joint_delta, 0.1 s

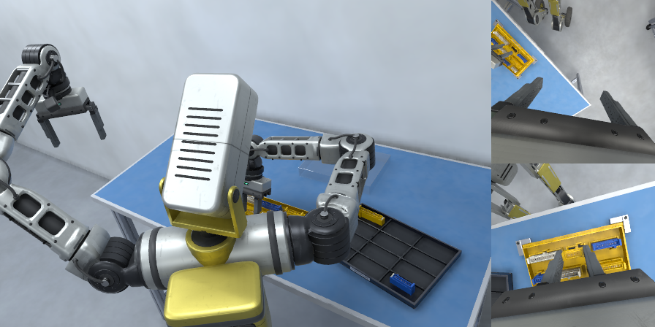R joints 89 29 -92 98 -72 83 -74, 381 -41 76, -27 20 -94, 61 79 -1, 38. L joints 169 43 -139 79 -44 115 -157, 347 329 439, 0 0 -100, 0 100 0, 110. Torso joints 386. Base. Camera -566 -153 927, 82 8 -57, -2 -99 -17

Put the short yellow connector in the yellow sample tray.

R481493491488481485485463 L500501500500500500500500 B500500500
